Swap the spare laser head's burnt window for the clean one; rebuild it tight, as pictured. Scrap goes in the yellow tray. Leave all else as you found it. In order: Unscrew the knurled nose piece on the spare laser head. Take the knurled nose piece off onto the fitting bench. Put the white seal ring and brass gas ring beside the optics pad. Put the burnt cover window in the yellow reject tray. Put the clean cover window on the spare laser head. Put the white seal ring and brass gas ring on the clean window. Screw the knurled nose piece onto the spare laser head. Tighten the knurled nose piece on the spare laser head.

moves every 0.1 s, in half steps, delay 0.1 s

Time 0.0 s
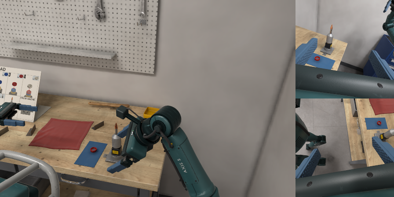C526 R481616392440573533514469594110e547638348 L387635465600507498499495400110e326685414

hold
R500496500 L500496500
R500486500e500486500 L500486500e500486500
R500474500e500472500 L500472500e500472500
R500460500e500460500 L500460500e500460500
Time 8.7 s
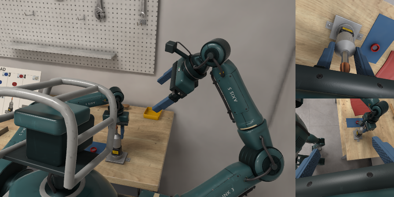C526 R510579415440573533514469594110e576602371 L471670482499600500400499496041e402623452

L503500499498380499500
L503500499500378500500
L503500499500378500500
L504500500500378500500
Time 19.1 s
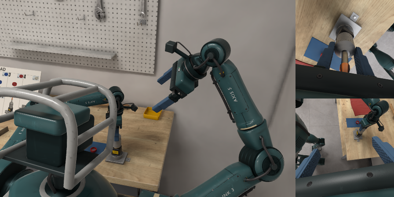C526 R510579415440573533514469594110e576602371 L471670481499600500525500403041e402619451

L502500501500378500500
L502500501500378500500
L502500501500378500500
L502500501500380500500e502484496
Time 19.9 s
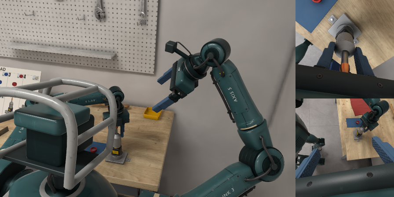C526 R510579415440573533514469594110e576602371 L471670481499600500589501545041e403615451

L502500501500382500500
L502500501500404500500
L502500501500430500500
L502500501500462500500
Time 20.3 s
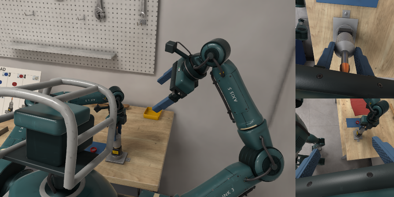C526 R510579415440573533514469594110e576602371 L471670481499600500528500596041e403613450

hold
hold
L502500501500526500510
L502500501500554500500
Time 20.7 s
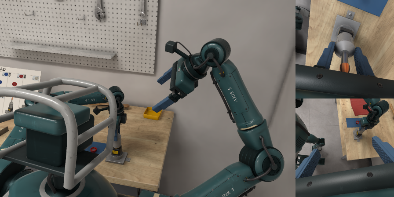C526 R510579415440573533514469594110e576602371 L471670481499600500511500599041e403613450

L500502500500586500500
L500500500500608500500
L500500500500618500500
L500500500500620500500
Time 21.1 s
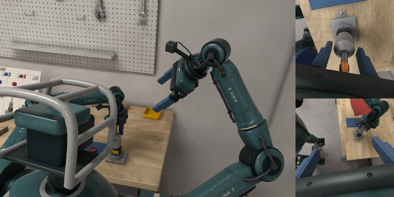C526 R510579415440573533514469594110e576602371 L471670481499600500564501577051e403615450

L500502500500620500500
L500500500501622498500e497502501
L500500500501622498500
L500498500502622501500
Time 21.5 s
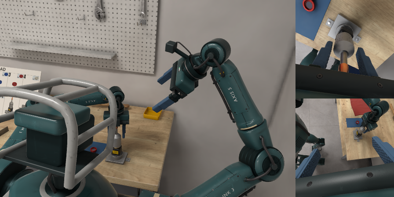C526 R510579415440573533514469594110e576602371 L471670481499600500600500499051e403617451

L500500500502622501500
L500500500500622500500
L500502500500622500500
L500500500500622500500
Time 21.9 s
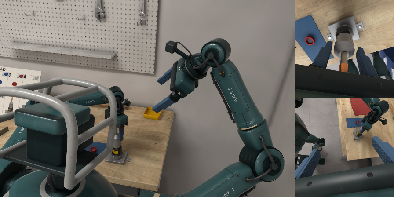C526 R510579415440573533514469594110e576602371 L471670481499600500562501422051e402619451

L500500500500620500500
L500500500500622500500
L500500500500622500500
L500500500500622500500
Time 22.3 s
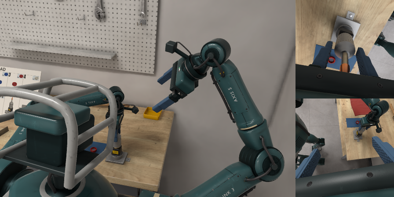C526 R510579415440573533514469594110e576602371 L471670481500600500478500403051e402621452

L500500500500620500500
L500500500500622500500
L500500500500620500500e498500499
L500500500500620500500
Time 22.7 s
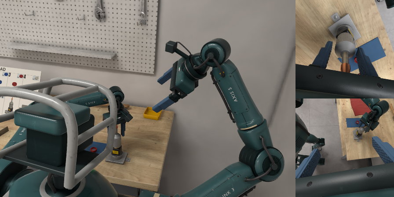C526 R510579415440573533514469594110e576602371 L471670481500600500410499457051e402622452

L500500500502622501500
L500500500500616500500
L500500500500596500500
L500500500500566500479
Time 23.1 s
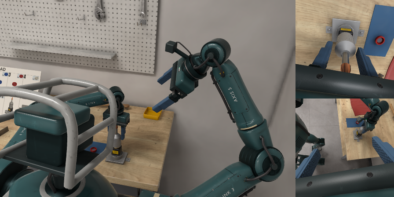C526 R510579415440573533514469594110e576602371 L471670481499600500409500542051e402623452

L500500500500514500500
L500500500500462500500
L500500500500418500500
L500500500500392500500
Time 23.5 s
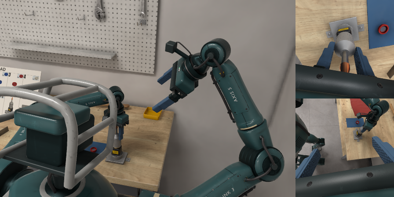C526 R510579415440573533514469594110e576602371 L471670481499600500416500555041e402623452

L501500498500380500500
L501500498500378500500e503486499
L503500499500378500500
L503500499500378500500
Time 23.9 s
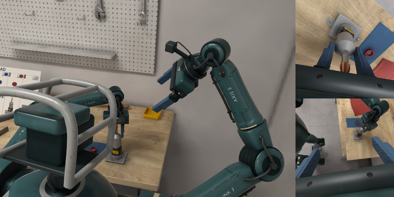C526 R510579415440573533514469594110e576602371 L471670481499600500403499475041e402622452

L503500499500378500500
L503500499500380500500
L503500499500380500500
L504500500501378498500
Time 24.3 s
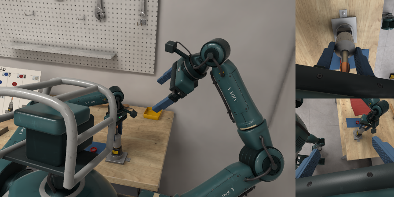C526 R510579415440573533514469594110e576602371 L471669481499600500459500409041e402620452

L504500500501378498500
L504500500501378498500
L504500502501380498500
L504500502501380498500
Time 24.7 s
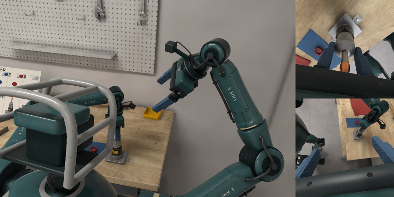C526 R510579415440573533514469594110e576602371 L471669481499600500546501411041e402619451

L504500502501378498500
L504500502501378498500e501488498
L504500502501378498500
L503500503501378498500
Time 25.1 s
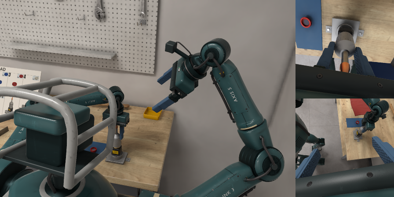C526 R510579415440573533514469594110e576602371 L471669481499600500598501480041e402617451

L503500503500378500500
L501500503500378500500
L501500503501380498500e500484496
L501500503500382500500
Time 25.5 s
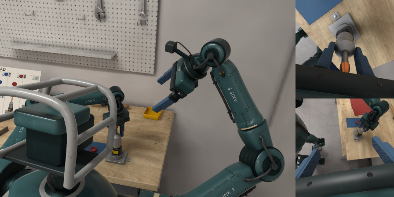C526 R510579415440573533514469594110e577602371 L471669481499600500577501563041e403616451

L502500501500404500500
L500500500500430500500
L500494500500462500500
L500490500
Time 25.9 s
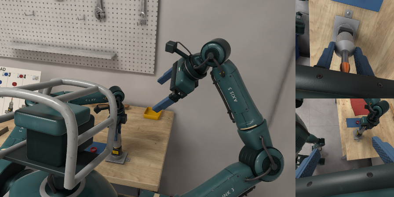C526 R510579415440573533514469594110e576602371 L471669481499600500517500598041e403613450

hold
L500496500
hold
hold
hold
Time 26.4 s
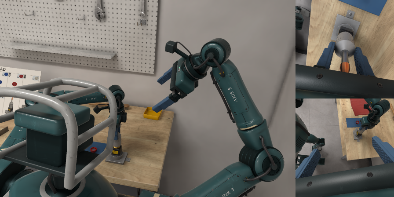C526 R510579415440573533514469594110e576602371 L471668481499600500512500599041e403612450

hold
L498498499
hold
hold
L500498500
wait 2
L500490500
L501478498
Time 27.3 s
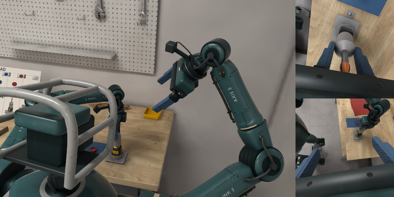C526 R510579415440573533514469594110e576602371 L471668481499600500512500599041e403612450

L501462498
L500452500500502500500
L504444500500512500500
L512444497500524500500
